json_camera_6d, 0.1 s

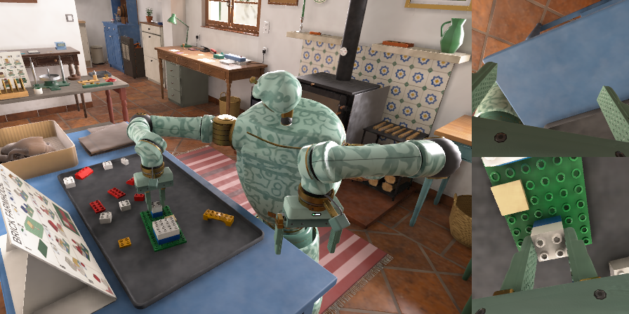R -259 156 1011, -5 89 45, -89 17 -42, 30. L 151 197 683, -5 89 45, -100 0 -10, 110. Base. Camera 664, 4 -89 -46
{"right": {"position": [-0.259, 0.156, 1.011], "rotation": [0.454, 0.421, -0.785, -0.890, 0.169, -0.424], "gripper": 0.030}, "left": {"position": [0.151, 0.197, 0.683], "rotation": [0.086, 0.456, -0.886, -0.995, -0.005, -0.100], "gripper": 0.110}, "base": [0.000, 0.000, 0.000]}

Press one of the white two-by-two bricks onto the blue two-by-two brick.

{"right": {"position": [-0.259, 0.157, 1.012], "rotation": [0.453, 0.424, -0.784, -0.890, 0.168, -0.424], "gripper": 0.020}, "left": {"position": [0.152, 0.196, 0.682], "rotation": [0.087, 0.455, -0.886, -0.995, -0.005, -0.100], "gripper": 0.110}, "base": [0.000, 0.000, 0.000]}
